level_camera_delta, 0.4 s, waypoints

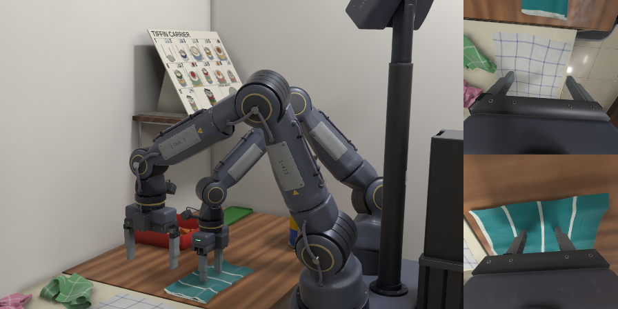R -53 603 1506, 0 100 0, 53 0 85, 59. L -178 479 1279, 0 100 0, 87 0 -49, 109. Base. Camera 625, 0 18 98, 100 -1 0

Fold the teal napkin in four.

R500505499 L500500500 B500500500
